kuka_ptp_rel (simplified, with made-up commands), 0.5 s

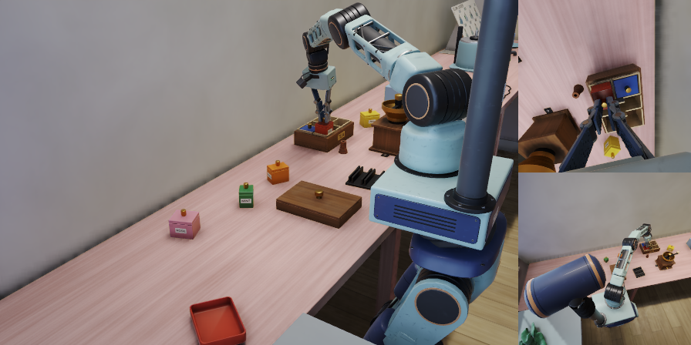R joints 34 71 -22 44 11 59 48, 531 -526 891, -2 -24 -97, 100 -6 -1, 12. Torso joints 400. Base. Camera -217 1052 1504, 49 -76 -43, -85 -53 -3

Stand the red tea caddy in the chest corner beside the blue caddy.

PTP_REL {A1 0.20, A2 3.06, A3 0.30, A4 -0.75, A5 0.22, A6 -2.29, A7 0.52}
GRIP(0.0)
